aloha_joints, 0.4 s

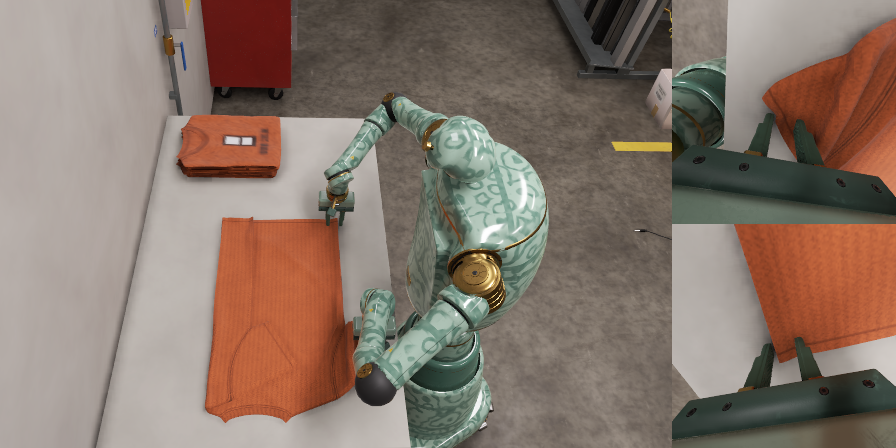R joints 45 69 -74 119 -147 85 -60, 337 -323 14, 1 0 -100, 100 -2 1, 31. L joints 74 39 -115 131 76 -89 38, 256 145 14, -1 0 -100, 100 0 -1, 29. Torso joints 349. Base. Camera 473 1066 1563, -7 -66 -75, -100 4 5
[1.284, 0.675, -2.015, 2.289, 1.322, -1.549, 0.669, 0.26, 0.793, 1.203, -1.285, 2.085, -2.563, 1.477, -1.050, 0.28, 0.349, 0.000, 0.000, 0.000]

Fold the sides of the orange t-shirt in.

[1.283, 0.679, -2.013, 2.285, 1.327, -1.539, 0.654, 0.21, 0.785, 1.205, -1.285, 2.078, -2.553, 1.462, -1.053, 0.22, 0.349, 0.000, 0.000, 0.000]
